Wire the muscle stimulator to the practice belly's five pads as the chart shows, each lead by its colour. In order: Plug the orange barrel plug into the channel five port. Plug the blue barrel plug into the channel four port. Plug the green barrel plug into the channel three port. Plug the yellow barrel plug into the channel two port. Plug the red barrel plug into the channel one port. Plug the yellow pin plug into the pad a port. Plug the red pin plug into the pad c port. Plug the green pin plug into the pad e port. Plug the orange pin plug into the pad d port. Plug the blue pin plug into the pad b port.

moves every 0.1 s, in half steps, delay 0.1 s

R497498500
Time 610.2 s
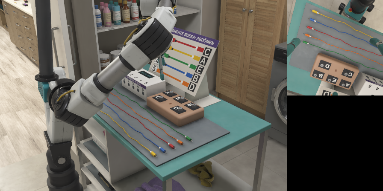C526 R502634578500600500456500590175t500404700i583548700m417548700e502573490

B497503501
B491510505
B482521510
B473531515
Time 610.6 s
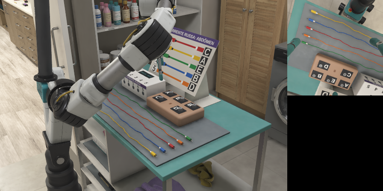C526 R498635580499600501455499589175t500404700i583548700m417548700e498573493

R487496513 B465539518
B460544521
B457547523
B456547523
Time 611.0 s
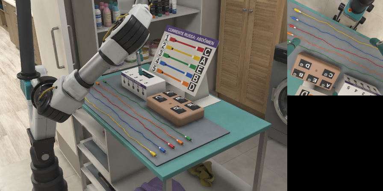C526 R475634594500600500450500587175t500404700i583548700m417548700e483572506

B458544522
B463539520
B469533517
B477525512
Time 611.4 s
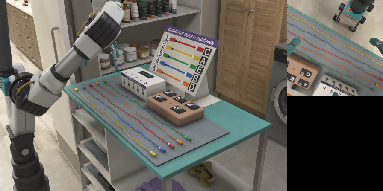C526 R446634609500600500444500583175t500404700i583548700m417548700e458573520

B486515507
hold
hold
hold
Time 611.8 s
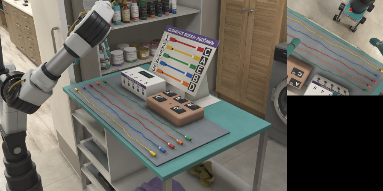C526 R441634611500600500443500582175t500404700i583548700m417548700e454573522

hold
hold
hold
hold
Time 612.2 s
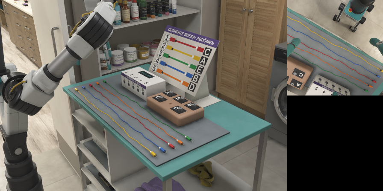C526 R441634610500600500444500583175t500404700i583548700m417548700e454573523

hold
hold
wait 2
R497506503e525534506
R499518501e551572517
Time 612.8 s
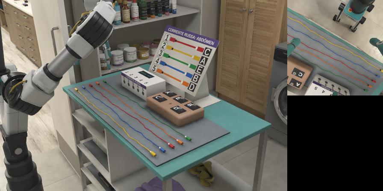C526 R441634610500600500443500582175t500404700i583548700m417548700e454574523

R499526501e568602525
R500520500e564602530
R496506499e547576524
hold
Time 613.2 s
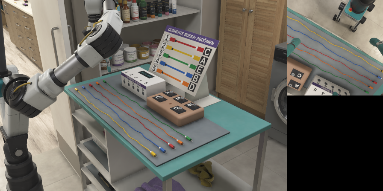C526 R442638611500600500443500582175t500404700i583548700m417548700e462586527

hold
hold
hold
hold
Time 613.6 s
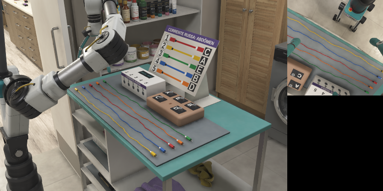C526 R441638610500600500444500583175t500404700i583548700m417548700e465590529

hold
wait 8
R497500500499498499500t500503500i497499500m503499500
R499504499500494497500t500509500i492496500m508496500e496494490
R501512499499484493500t500512500i490494500m510494500e492486486
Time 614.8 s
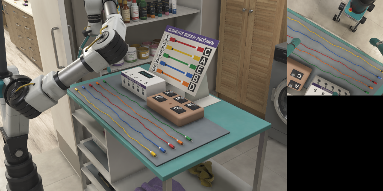C526 R441638610500600500443500582175t500405700i582548700m418548700e465590529

R504520496499474490500t500511500i491494500m509494500e487480479
R507528493497464486500t500511500i491494500m509494500e486480480
R510534493497458483500t500511500i491495500m509495500e493490482
R511536492497454483500t500511500i490495500m510495500
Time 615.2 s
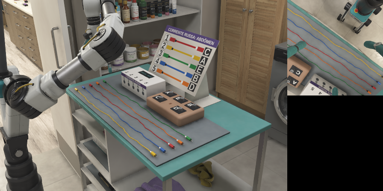C526 R443641610505600499434504575147t500420700i570540700m430540700e463587527

R511536492497454483500t500511500i490495500m510495500
R510538490497454483500t500511500i490494500m510494500
R510538490497454483500t500511500i491494500m509494500
R510536490496454482500t500511500i490494500m510494500
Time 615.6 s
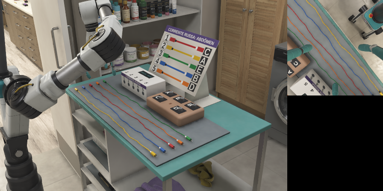C526 R446648608514599500417512555118t500435700i557533700m443533700e463588525

R510536490496454482500t500511500i490494500m510494500
R511538492496454482500t500511500i490494500m510494500
R511538492497454483500t500512500i490494500m510494500
R511538489497454483500t500512489i490494491m510494491
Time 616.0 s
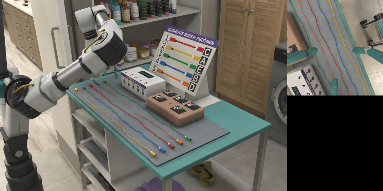C526 R448654607524597503408522531089t500450700i544525700m456525700e465591523

R510538490497456483500t500512478i489494481m511494481
R511538489497456483500t500512470i490494471m510494471e507520470
R511538489496454482500t500511479i491495477m509495477
R511538489496454482500t500511491i492495488m508495488
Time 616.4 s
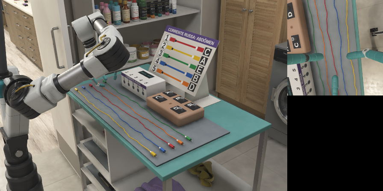C526 R451660605532594509405531506053t500467677i529516680m471516680e467594519

R511538489496454482500t500499500i501501500m499501500
R511538489497454483500t500506497i492496496m508496496e516544462
R513538487497454483500t500503499i497499499m503499499e516548456
R513536490497454483500t500507498i497498497m503498497
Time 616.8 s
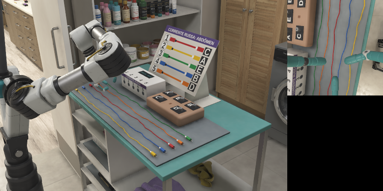C526 R454667604538591516411540481040t500474668i523513669m477513669e468598514

R510536493497454483500t500511496i492495496m508495496
R503534508497454486500t500501500i498498500m502498500
R492532528497454489500t500504499i492496498m508496498
R477526559497454492500t500494503i504502503m496502503
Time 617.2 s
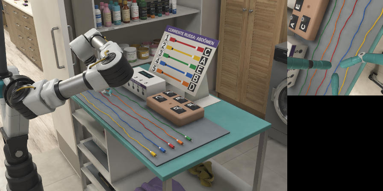C526 R457674604540588526425548455021t500484665i515508665m485508665e471606508

R463522588497452494500t500496502e514508554
R455518607497452497500e511504579
R449516616497452500500e513508583
R448514620499452501500e511514585
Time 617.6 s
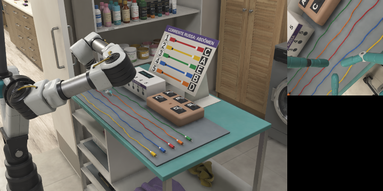C526 R452677616536587534439549438028t500480667i518510667m482510667e472606517

R448514620499452501500e507516586
R448516620499450501500
R448516620499450501500
R448514620500450500500
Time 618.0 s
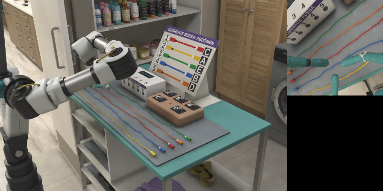C526 R443680636525588540458547423028t500479667i518510667m482510667e473608533

R448514620500452500500
R448518620500452500500e492536591
R452522622499452501500e489542591
R456526623499450501500e484548592
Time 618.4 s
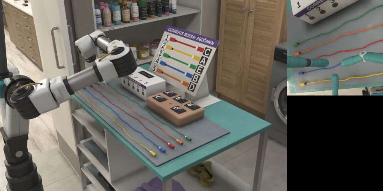C526 R434683656512589544481546413028t500479667i518510667m482510667e472612550

R459530623499450501500e482556592
R463534624500450500500
R463536624500452500500
R463536624500452500500
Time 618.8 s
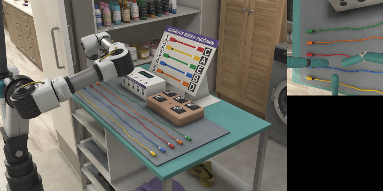C526 R426688676499590544506544410028t500479667i518510667m482510667e468620566

R463538624500452500500
R470540620500452500500
R479540615500452500500
R496540600500456500500
